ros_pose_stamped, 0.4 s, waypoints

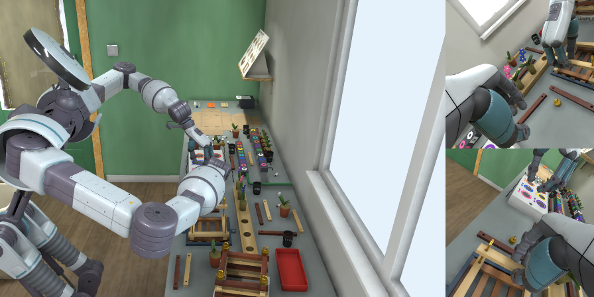R 638 66 96, -2 1 -100, 3 100 1, 10, tips 21 42 153, 34 72 155, 9 73 154. L 594 287 177, 0 0 -100, -90 44 0, 27, tips 21 -34 153, 34 -82 155, 9 -81 155. Base. Camera 594 -1276 976, 6 90 -42, 100 -5 3
right_pose: {position: {x: 0.6379, y: 0.0656, z: 0.0964}, orientation: {x: -0.017, y: -1.000, z: -0.004, w: 0.009}}
right_gripper: {position: 0.0103}
right_thumb: {thumb_x: 0.0213, thumb_y: 0.0415, thumb_z: 0.1527}
right_index: {index_x: 0.0338, index_y: 0.0718, index_z: 0.1547}
right_middle: {middle_x: 0.0090, middle_y: 0.0727, middle_z: 0.1541}
left_pose: {position: {x: 0.5943, y: 0.2871, z: 0.1774}, orientation: {x: -0.531, y: 0.847, z: 0.001, w: 0.000}}
left_gripper: {position: 0.0268}
left_thumb: {thumb_x: 0.0214, thumb_y: -0.0342, thumb_z: 0.1531}
left_index: {index_x: 0.0340, index_y: -0.0817, index_z: 0.1549}
left_middle: {middle_x: 0.0087, middle_y: -0.0813, middle_z: 0.1546}
base: {forward: 0.0000, left: 0.0000, turn_left: 0.000}

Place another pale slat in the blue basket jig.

right_pose: {position: {x: 0.6378, y: 0.0659, z: 0.0514}, orientation: {x: -0.018, y: -1.000, z: -0.007, w: 0.005}}
right_gripper: {position: 0.0000}
right_thumb: {thumb_x: 0.0242, thumb_y: 0.0634, thumb_z: 0.1452}
right_index: {index_x: 0.0317, index_y: 0.0605, index_z: 0.1508}
right_middle: {middle_x: 0.0082, middle_y: 0.0632, middle_z: 0.1501}
left_pose: {position: {x: 0.5945, y: 0.2868, z: 0.1777}, orientation: {x: -0.531, y: 0.847, z: 0.001, w: 0.000}}
left_gripper: {position: 0.0273}
left_thumb: {thumb_x: 0.0213, thumb_y: -0.0344, thumb_z: 0.1531}
left_index: {index_x: 0.0340, index_y: -0.0825, index_z: 0.1550}
left_middle: {middle_x: 0.0087, middle_y: -0.0814, middle_z: 0.1546}
base: {forward: 0.0001, left: 0.0001, turn_left: 0.000}
